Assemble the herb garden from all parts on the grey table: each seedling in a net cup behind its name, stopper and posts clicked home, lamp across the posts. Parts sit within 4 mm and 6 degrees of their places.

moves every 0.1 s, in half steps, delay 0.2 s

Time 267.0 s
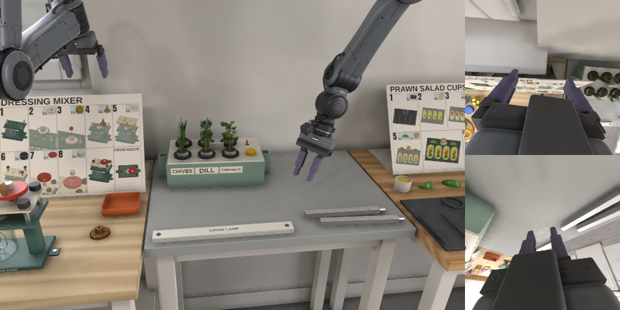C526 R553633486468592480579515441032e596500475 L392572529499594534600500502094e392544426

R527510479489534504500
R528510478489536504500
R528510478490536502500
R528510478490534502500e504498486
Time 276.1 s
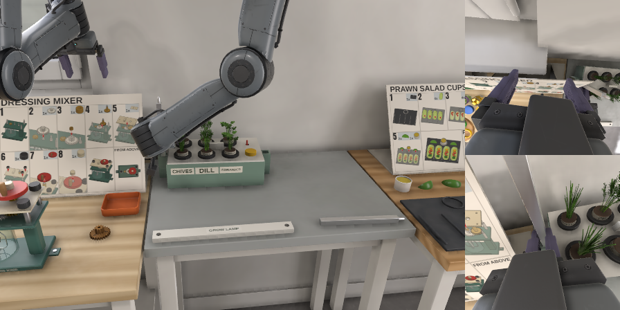C526 R445622521491548587599500510015e509546445 L392572529499594534600500502094e392544426

hold
R500500500
hold
hold
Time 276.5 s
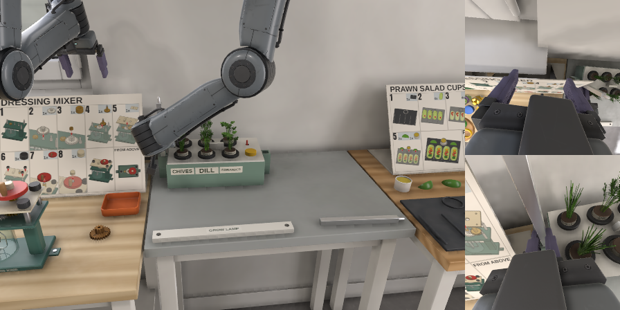C526 R445622521491550586599499510015e510546445 L392572529499594534600500502094e392544426

hold
R500500500
hold
hold
hold
R500500500500500500515
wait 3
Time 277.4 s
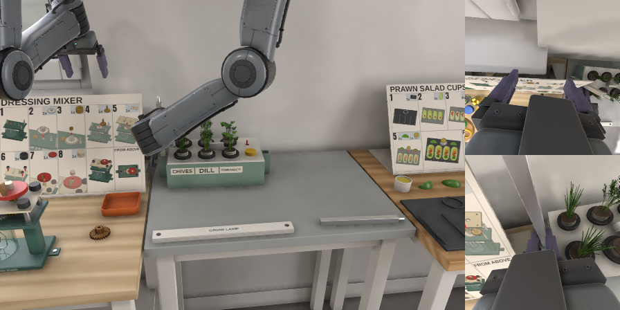C526 R445622521491550586599499510017e510546445 L392572529499594534600500502094e392544426

hold
R501494489
R504482473
R507458461
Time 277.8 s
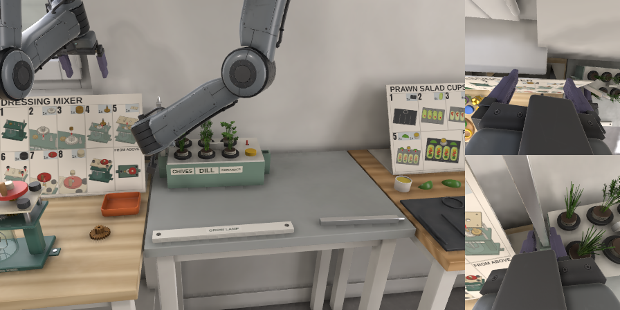C526 R445621521491550586599499510030e510546444 L392572529499594534600500502094e392544426

R507430461
R512412468496504505500
R526408477489512510500e550496472
R554434478483518514500e556494473
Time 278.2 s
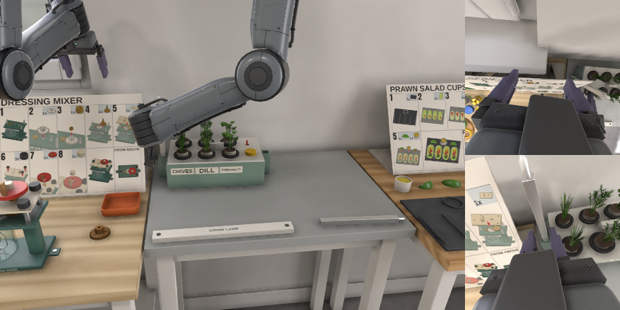C526 R447608512491551585600501510030e519546437 L392572529499594534600500502094e392544426

R582472474479520517500e571490469
R601502467478522519500e582484469
R601518467478522519500e583480472
R596528469477522520500e579478477
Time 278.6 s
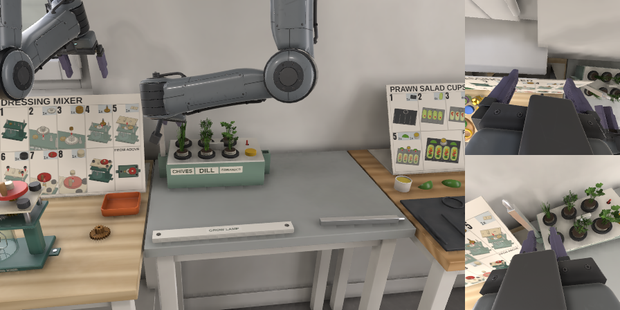C526 R463599506496563577599514494030e535543430 L392572529499594534600500502094e392544426

R589532468476522520500e578474483
R587532469476522518500e577470489
R584530470476522518503
R582532469476522520500
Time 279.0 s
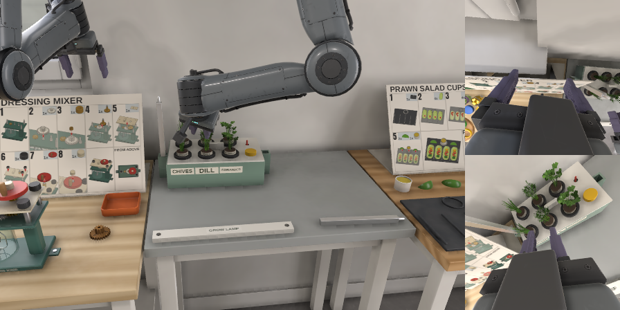C526 R483606499497576565593525474030e552538426 L392572529499594534600500502094e392544426

R580530470476522520500
R580528470476522520500
R578528470476522520503
R578528470476522520500
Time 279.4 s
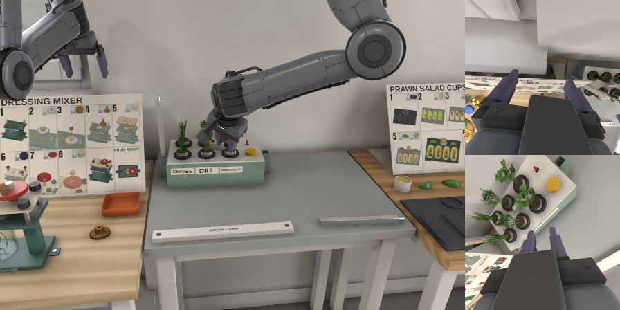C526 R501613492495586551583532454033e570528425 L392572529499594534600500502094e392544426

R577528471476522520500e576436522
R577528471475522521500e569436527
R577528471475522521500e558440527
R576528469475522521500e548446524
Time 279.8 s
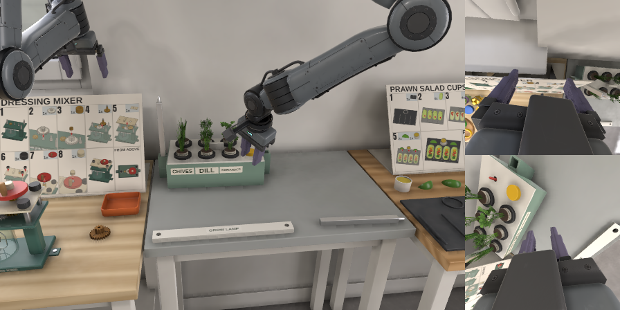C526 R518619486489593536568533435033e586514429 L392572529499594534600500502094e392543426

R576526469476522520500e539452525
R576526469476522520500e533458524
R578528470475522521500e527464523
R580528469475522521500e519472520
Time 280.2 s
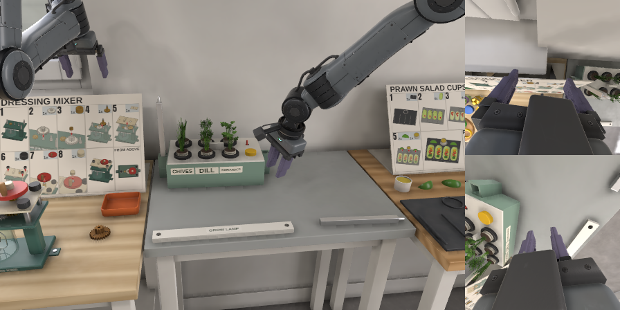C526 R535625479480596521551529419033e595503434 L392572529499594534600500502094e392544426

R583528468476522520500e514478517
R583528468476522520500
R585528468476522520500
R589528468476520520500
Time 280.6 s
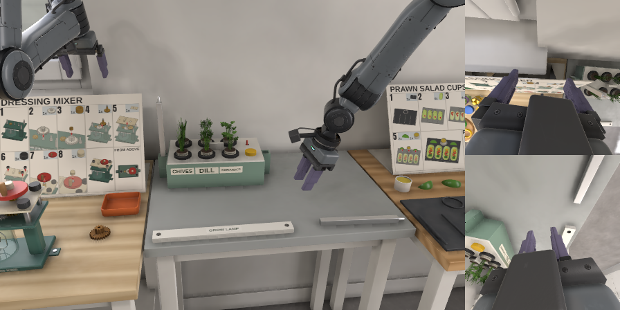C526 R553631472467594508532519407033e598499438 L392572529499594534600500502094e392543426

R592530467476520518500
R584528470480518515500
R570524473483514512500
R550516481489510510500
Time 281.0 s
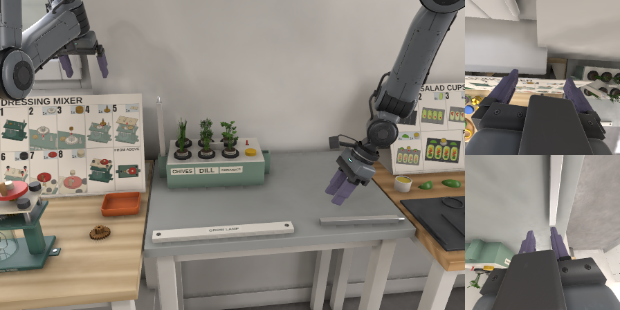C526 R573637464455589498516506401033e596503440 L392572529499594534600500502094e392543426

R534510489493506506500
R520506494495502502500
hold
R500502500500500500500
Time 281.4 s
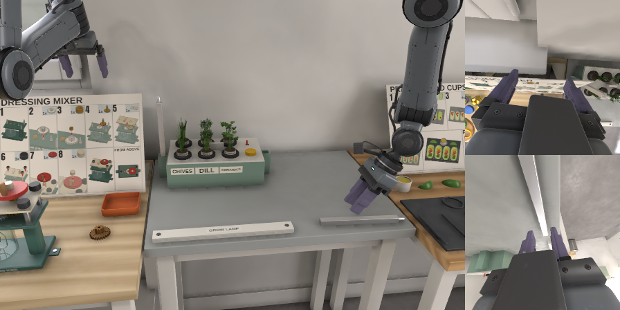C526 R581640461450586495510500401033e594509444 L392572529499594534600500502094e392543426

hold
hold
hold
R501512498
R501526498
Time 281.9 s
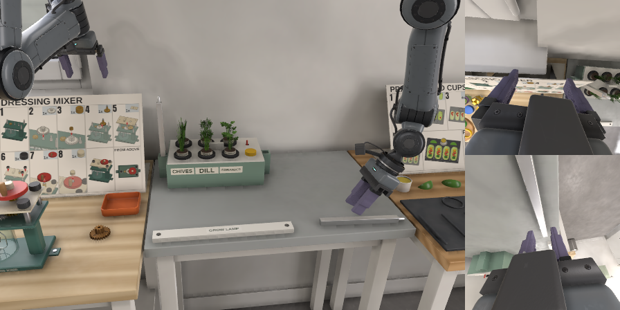C526 R581640461450586495510500401033e593509444 L392572529499594534600500502094e392543426

R498536499
R500540500
R502532501
R499520502499500497500
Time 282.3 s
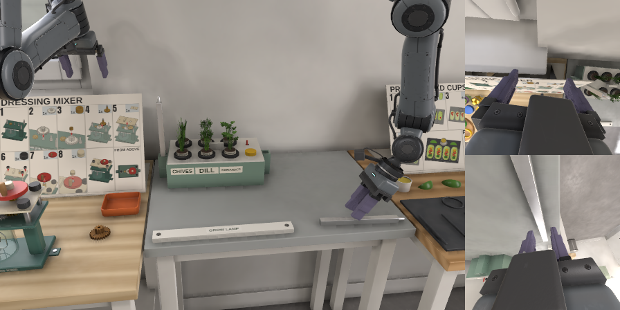C526 R581646461450586495510501401033e588517449 L392572529499594534600500502094e392543426

hold
R501502498
R503500499
R502500501500500500467
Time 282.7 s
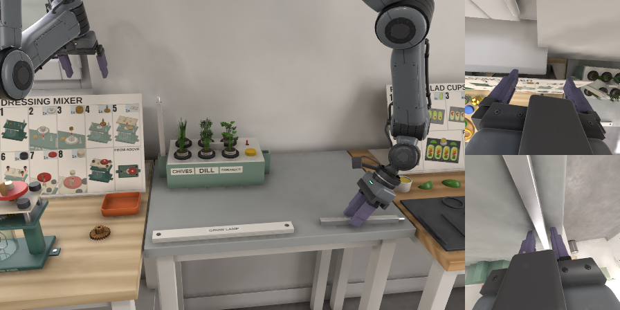C526 R581650461450587495510500401033e586520450 L392572529499594534600500502094e392543426

R500500500
hold
hold
hold
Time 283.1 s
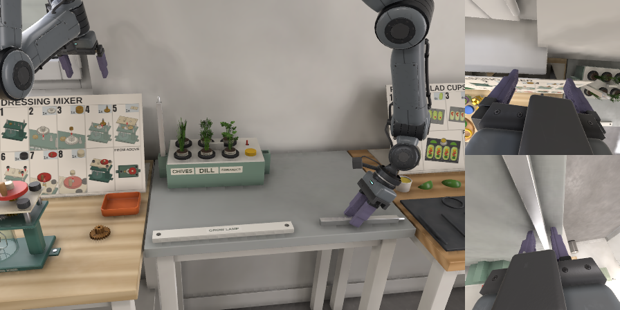C526 R581650461451587495510500401031e586520450 L392572529499594534600500502094e392543426

hold
hold
hold
R499482502
R498462504
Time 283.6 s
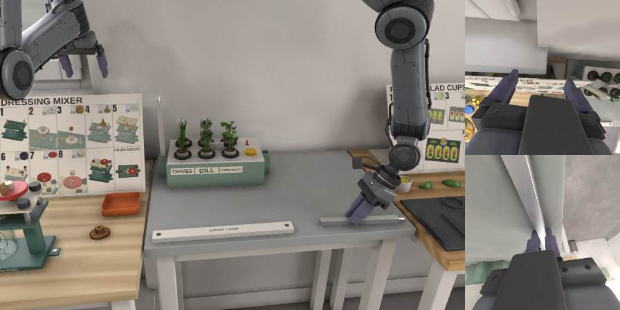C526 R581650461451587495510500401015e586520450 L392572529499594534600500502094e392543426

R499442506507494494500
R492432514516486490500e558406456
R485434524520480485500
R479444532524480482500
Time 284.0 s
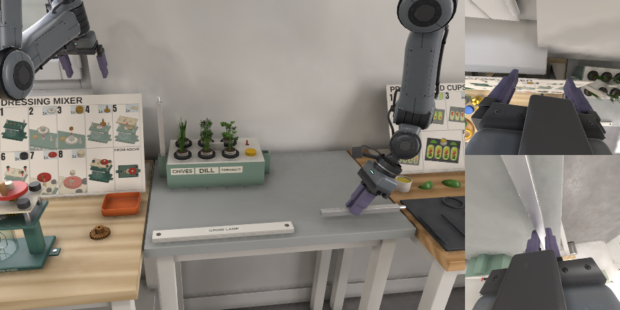C526 R581638463455589497516505401015e596505442 L392572529499594534600500502094e393543426

R471454535525480483500
R470460537525478483500
R471466539524478480500
R471472539524478480500
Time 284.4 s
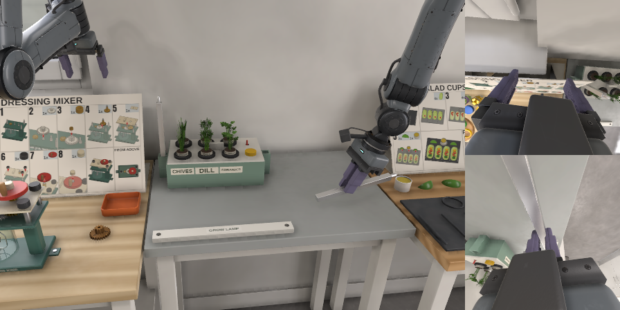C526 R575627470468594508533519407015e602490440 L392572529499594534600500502094e393543426

R469478539524478482500
R468482540524478482500
R470484541524478480500
R468486540526478481500
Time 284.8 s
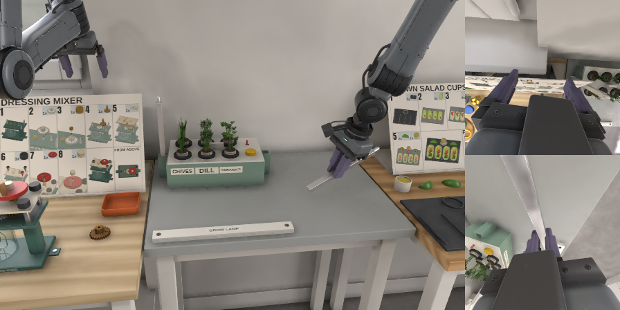C526 R569622479479596520551528419015e604486441 L392572529499594534600500502094e393543426

R468488540526478481500
R467490542524478480500
R469490543524480480500
R468488540524480480500
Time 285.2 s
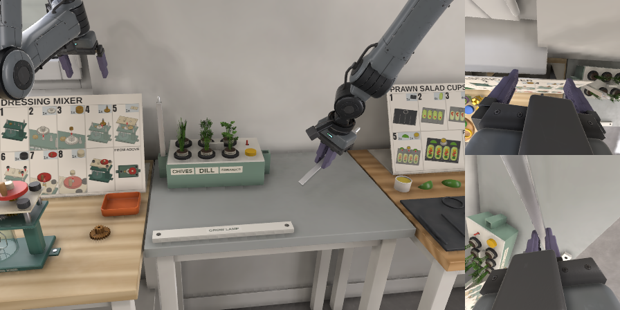C526 R562619489489593536569533435015e602490438 L392572529499594534600500502094e392543426

R468488540524478480500
R467488542524478480500
R467488542524478480500
R466488541526478481500
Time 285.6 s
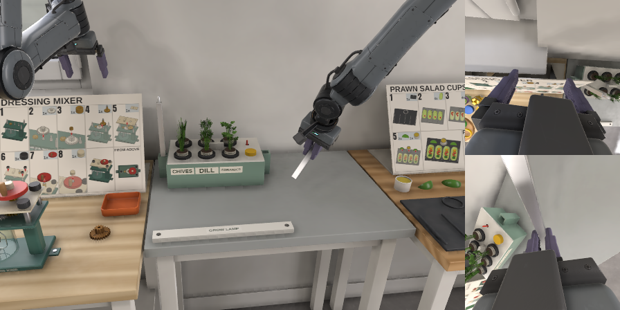C526 R555617498495586551583532454015e598498433 L392572529499594534600500502094e392543426

R465488543526478481500
R465486543524478480500
R464486545524478480500
R462486544524478480500
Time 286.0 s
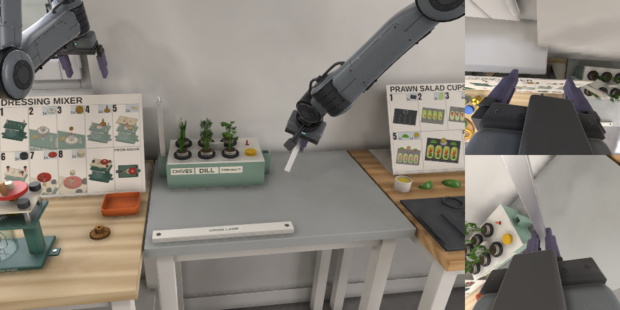C526 R547614507498576566593525474015e592507430 L392572529499594534600500502094e392543426

R460486545524478482500
R459486547524478482500
R458486549524478480500
R454488547524480482500e472538518
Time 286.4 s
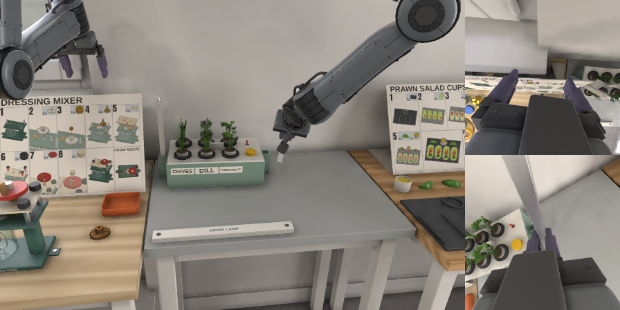C526 R539611518496563578599514494015e585516430 L392572529499594534600500502094e392543426

R458490544520482485500
R466492540517486488500
R474500528510492493500
R481504518503496497500
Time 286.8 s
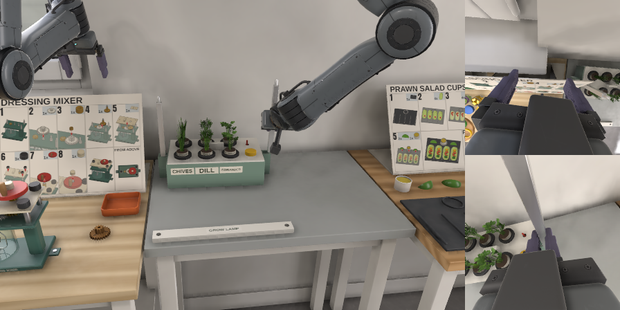C526 R530609528491551586600502509015e579523434 L392572529499594534600500502094e392543426

R490504508
hold
R500500500
hold
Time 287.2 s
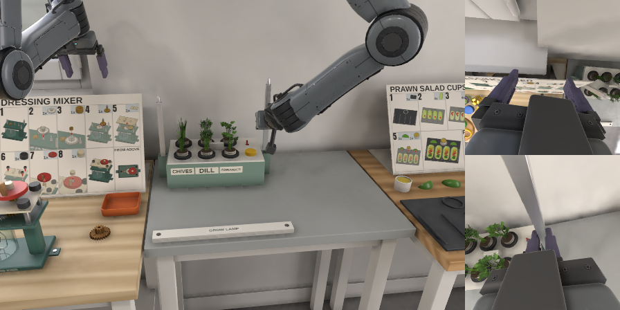C526 R527610530491550586599500511015e577525435 L392572529499594534600500502094e392543426

hold
hold
R503512499
R503526497501500498500
R501532498
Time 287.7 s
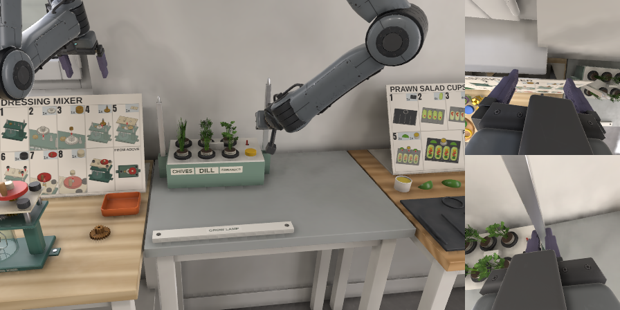C526 R527610530491550586599500511015e577525435 L392572529499594534600500502094e392543426

R500534500
R502534501
R501532498
R500526500
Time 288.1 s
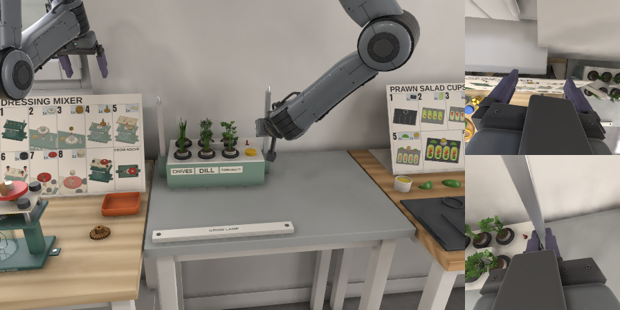C526 R528617530491549586599500511015e573529436 L392572529499594534600500502094e392543426

R500522500
R500516500
R501514498
R501520498
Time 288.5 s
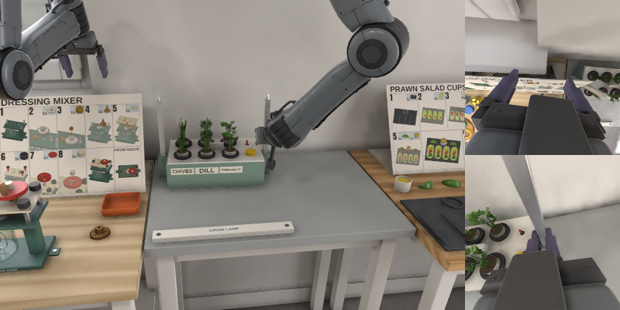C526 R527622530491549587599500511015e570531436 L392572529499594534600500502094e392543426

R501522498
hold
R501520498
R501514498
